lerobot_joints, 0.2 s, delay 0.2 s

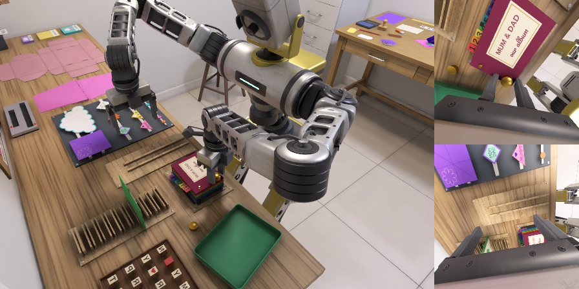R joints 133 48 -125 117 -65 78 -28, 377 -203 159, 0 0 -100, -100 7 0, 110. L joints 105 23 -106 131 -86 73 -152, 273 48 63, 0 -1 -100, -97 -23 0, 35. Torso joints 356. Base. Camera 625 476 697, -47 -56 -68, -77 64 0
{"right_j1.pos": 133.2, "right_j2.pos": 48.4, "right_j3.pos": -124.9, "right_j4.pos": 117.4, "right_j5.pos": -65.2, "right_j6.pos": 78.1, "right_j7.pos": -28.4, "right_grip.pos": 100, "left_j1.pos": 105.3, "left_j2.pos": 23.3, "left_j3.pos": -106.0, "left_j4.pos": 130.5, "left_j5.pos": -85.7, "left_j6.pos": 73.3, "left_j7.pos": -151.8, "left_grip.pos": 32, "t1.pos": 355.6, "forward.pos": 0.0, "left.pos": 0.0, "turn_left.pos": 0.0}

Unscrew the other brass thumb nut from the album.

{"right_j1.pos": 133.2, "right_j2.pos": 48.4, "right_j3.pos": -124.9, "right_j4.pos": 117.3, "right_j5.pos": -65.2, "right_j6.pos": 78.1, "right_j7.pos": -28.5, "right_grip.pos": 100, "left_j1.pos": 105.4, "left_j2.pos": 23.2, "left_j3.pos": -106.1, "left_j4.pos": 130.3, "left_j5.pos": -85.4, "left_j6.pos": 73.4, "left_j7.pos": -151.1, "left_grip.pos": 16, "t1.pos": 355.6, "forward.pos": 0.0, "left.pos": 0.0, "turn_left.pos": 0.0}
